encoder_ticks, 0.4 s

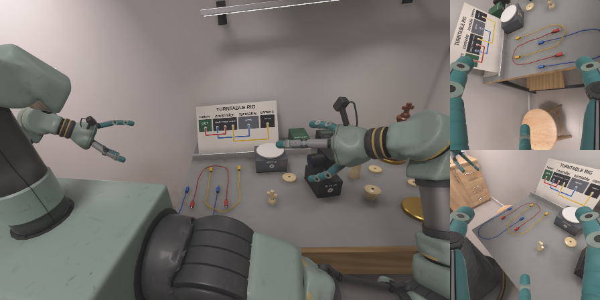R joints 11 60 39 119 -98 107 -112, 377 -353 330, 52 74 -42, 57 -67 -48, 142, tips 0 -82 147, 71 41 147, -71 41 147. L joints 47 66 -18 125 -107 87 -128, 452 240 283, 46 -64 -62, -86 -50 -12, 142, tips 0 82 147, 71 -41 147, -71 -41 147. Torso joints 330. Base. Camera -116 -290 629, 82 23 -51, 21 -97 -10
2177,2735,2496,3406,931,3262,776,142,0,-82,147,71,41,147,-71,41,147,2581,2800,1847,3474,831,3034,595,142,0,82,147,71,-41,147,-71,-41,147,330,0,0,2048

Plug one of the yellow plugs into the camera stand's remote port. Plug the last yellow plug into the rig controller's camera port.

2277,2661,2316,3353,1102,3053,791,142,0,-82,147,71,41,147,-71,41,147,2582,2800,1847,3474,832,3035,595,142,0,82,147,71,-41,147,-71,-41,147,329,0,0,2048
